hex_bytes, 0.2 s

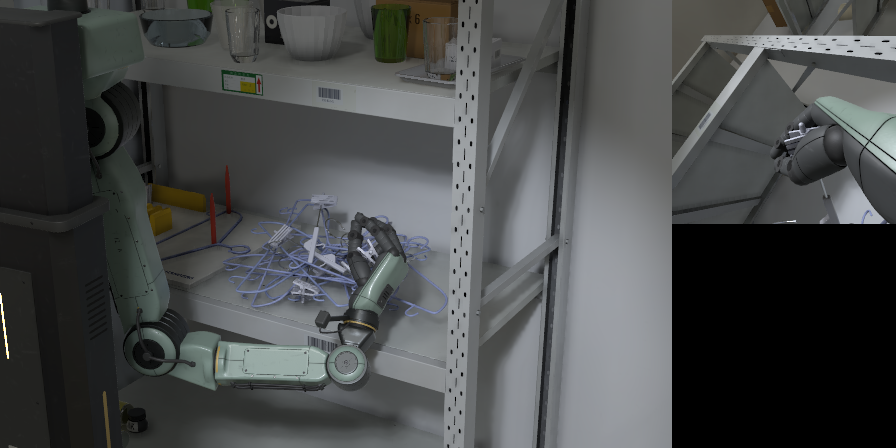R 41 667 1804, -33 -56 76, 87 -49 2, 0, tips 19 51 147, 31 62 150, 7 62 150, -14 49 73. Base. Camera 901, 0 35 94, 100 1 0

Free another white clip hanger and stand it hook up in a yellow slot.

7E98AC8588087EE8C6FFF8008008007FE7F080080D7FD7F7800800800800800800
